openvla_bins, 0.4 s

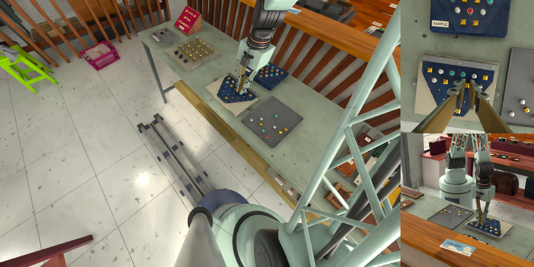R 228 -248 741, 0 45 89, 62 70 -35, 13. Camera 1457, 0 -45 -89

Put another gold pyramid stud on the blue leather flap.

128 130 133 128 128 128 0
